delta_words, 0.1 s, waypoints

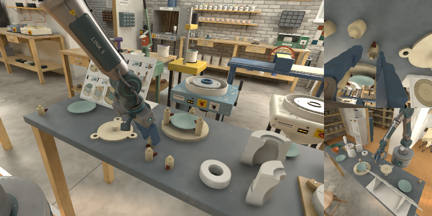R -33 410 556, 25 93 26, -71 0 71, 40. Base. Camera 1316, 3 46 89, 100 -6 0

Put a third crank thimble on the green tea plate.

R right 5 down 18 away 5 ccw 1
